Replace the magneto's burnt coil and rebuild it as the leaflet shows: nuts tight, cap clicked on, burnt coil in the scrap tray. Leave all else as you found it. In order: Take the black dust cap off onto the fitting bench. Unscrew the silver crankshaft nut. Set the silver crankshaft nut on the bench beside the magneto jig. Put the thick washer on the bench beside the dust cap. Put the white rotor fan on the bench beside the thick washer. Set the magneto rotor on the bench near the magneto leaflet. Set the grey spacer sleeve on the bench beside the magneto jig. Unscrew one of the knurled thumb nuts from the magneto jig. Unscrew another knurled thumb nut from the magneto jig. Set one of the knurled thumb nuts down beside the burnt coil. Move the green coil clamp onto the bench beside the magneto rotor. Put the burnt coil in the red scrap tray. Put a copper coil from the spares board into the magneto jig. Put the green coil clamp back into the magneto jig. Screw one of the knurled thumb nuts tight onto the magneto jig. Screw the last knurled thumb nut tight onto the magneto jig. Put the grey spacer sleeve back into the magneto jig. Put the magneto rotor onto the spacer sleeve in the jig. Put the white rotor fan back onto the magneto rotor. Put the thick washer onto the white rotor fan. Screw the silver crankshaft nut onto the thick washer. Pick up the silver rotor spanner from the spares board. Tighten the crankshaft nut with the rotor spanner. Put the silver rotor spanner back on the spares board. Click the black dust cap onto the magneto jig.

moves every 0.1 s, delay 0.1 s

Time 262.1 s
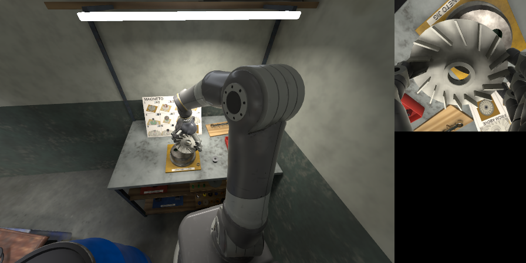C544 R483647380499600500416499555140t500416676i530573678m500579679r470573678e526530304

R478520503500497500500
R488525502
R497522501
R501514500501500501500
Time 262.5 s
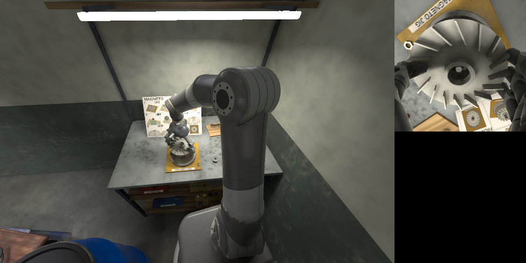C544 R477655381500600500415500553140t500416676i530573678m500579679r470573678e524533311

R501506500
hold
hold
hold
R500503500
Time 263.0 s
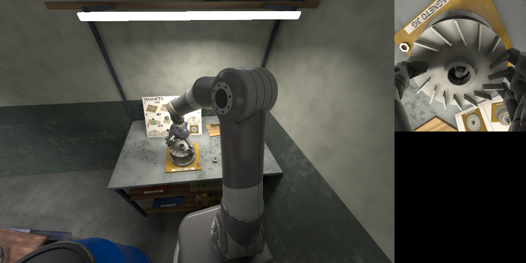C544 R477658381499600501415499553140t500416676i530573678m500579679r470573678e523533312

R500507500
R500509500
R500509500
R500508500
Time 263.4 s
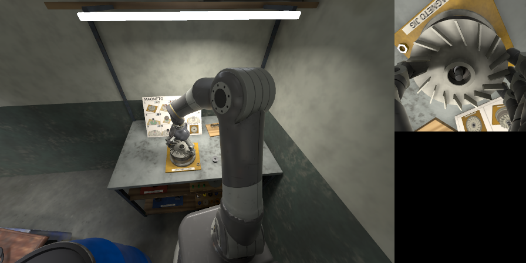C544 R477661381499600501415499553140t500416676i530573678m500579679r470573678e523534315

R501507500
R501504500
R500501500
hold
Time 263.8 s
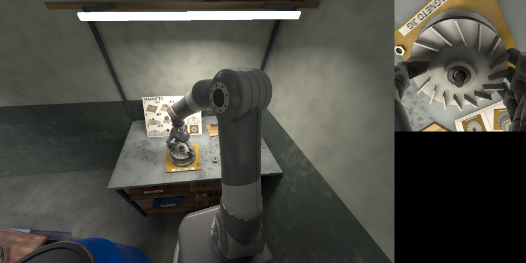C544 R477663381499600501415499553140t500416676i530573678m500579679r470573678e523535315

hold
Rt500510503i500494501m500496501r500494501
R500500500t500501500i500500501m500500501r500500501
Rt500499500i500502500m500502500r500502500
Rt500497500i500503500m500503500r500503500
Rt500496500i500503500m500503500r500503500
R500499500t500495500i500512500m500507500r500511500
R500495500t500494501i500510501m500507500r500510501
R500489500i500508501r500508501
